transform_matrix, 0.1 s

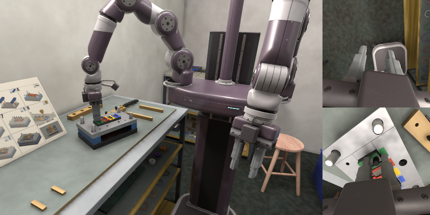R 302 -458 108, -1 1 -100, -66 -75 0, 21. L 424 134 149, 21 -6 -98, -32 -95 -1, 36. Base. Camera 880 113 462, -84 -39 -36, -43 90 3
right matrix: 0.749 -0.663 -0.012 0.302 -0.663 -0.749 0.011 -0.458 -0.016 0.000 -1.000 0.108; gripper: 0.021
left matrix: 0.925 -0.316 0.210 0.424 -0.310 -0.949 -0.063 0.134 0.219 -0.007 -0.976 0.149; gripper: 0.036
base: 0.000 0.000 0.000

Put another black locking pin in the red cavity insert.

right matrix: 0.743 -0.669 -0.012 0.297 -0.669 -0.743 0.010 -0.465 -0.015 0.000 -1.000 0.126
left matrix: 0.925 -0.316 0.210 0.424 -0.310 -0.949 -0.064 0.134 0.219 -0.006 -0.976 0.149
